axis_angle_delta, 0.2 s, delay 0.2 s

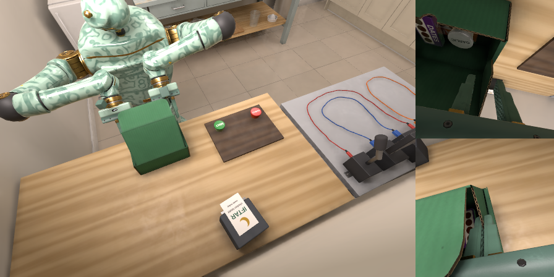R 543 -109 139, 74 -1 -68, -3 -100 -2, 2. L 527 78 150, 73 0 -69, -1 100 -1, 30. Base. Camera 1039 37 752, -50 18 -84, 38 92 -3

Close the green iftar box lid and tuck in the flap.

right position: 0.2 0.0 -0.4; rotation: -0.19 0.98 0.06 1.2; gripper: 0.0
left position: -4.3 1.1 7.3; rotation: 0.56 0.20 -0.80 11.8
base: 0.0 0.0 0.0
